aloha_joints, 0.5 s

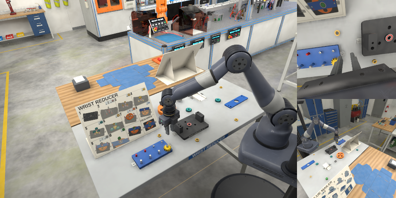R joints -32 46 73 0 62 43, 501 278 85, 0 -1 -100, -19 -98 1, 26. Torso joints 526. Base. Camera 53 927 834, 55 -62 -56, -78 -63 -8
[-0.565, 0.803, 1.265, -0.007, 1.082, 0.758, 0.24, 0.526, 0.000, 0.000, 0.000]

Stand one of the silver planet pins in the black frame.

[-0.716, 0.960, 1.001, -0.007, 1.180, 0.965, 0.24, 0.526, 0.000, 0.000, 0.000]
